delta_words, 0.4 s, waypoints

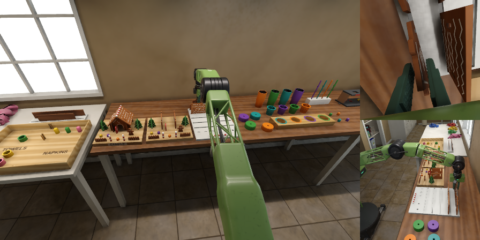R 149 695 1166, 0 100 0, 11 0 -99, 23. Base. Camera 757, 0 60 80, 100 0 0

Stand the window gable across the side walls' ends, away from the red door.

R right 0 close 23 B500500500
